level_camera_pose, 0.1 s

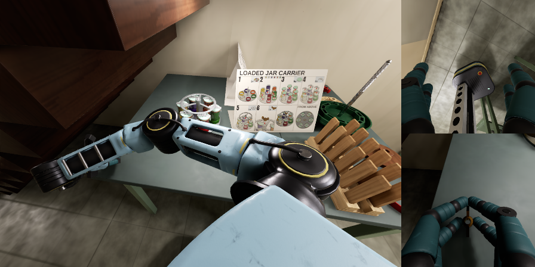R -358 468 337, 5 64 76, 100 0 -7, 0, tips 19 -6 130, 19 7 130, -19 15 131, -19 -16 131. L -448 384 -341, 0 100 0, -30 0 96, 112, tips 19 66 131, 19 -66 131, -19 -66 131, -19 66 131. Base. Head -47 46. Camera 516, 0 72 69, 100 0 0
R411617334505564576600500493000t500500500i500500500m500500500r500500500 L388596165500600500470500596112t500500500i500500500m500500500r500500500 B500500500 E500500

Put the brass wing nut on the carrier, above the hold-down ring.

R411615334506564576600500493000t500502499i500497499m500494498r500506498 E501500
